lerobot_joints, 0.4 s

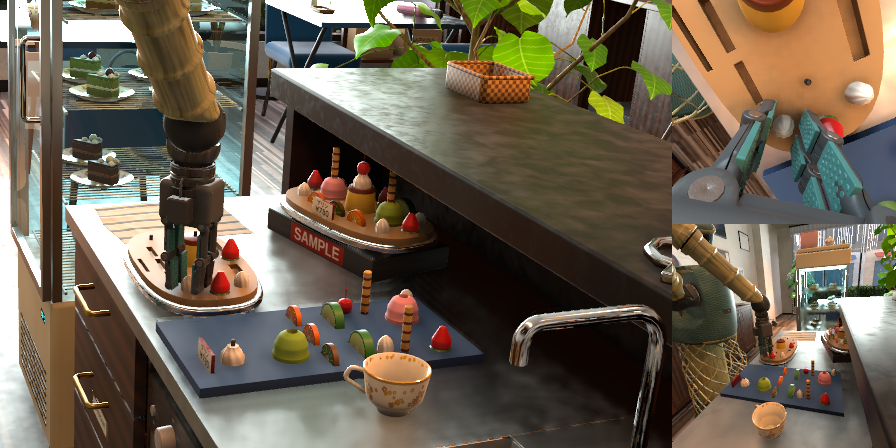R joints 132 30 33 125 -73 -46 9, 595 -149 53, 0 0 -100, 87 -50 0, 28. Torso joints 582. Base. Camera 467 -1686 657, 21 93 -31, 98 -19 8
{"j1.pos": 131.5, "j2.pos": 30.1, "j3.pos": 32.6, "j4.pos": 124.6, "j5.pos": -72.8, "j6.pos": -45.5, "j7.pos": 9.0, "grip.pos": 25, "t1.pos": 581.8, "forward.pos": 0.0, "left.pos": 0.0, "turn_left.pos": 0.0}

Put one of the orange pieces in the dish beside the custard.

{"j1.pos": 132.5, "j2.pos": 30.4, "j3.pos": 33.0, "j4.pos": 124.7, "j5.pos": -71.6, "j6.pos": -46.3, "j7.pos": 8.2, "grip.pos": 25, "t1.pos": 581.8, "forward.pos": 0.0, "left.pos": 0.0, "turn_left.pos": 0.0}
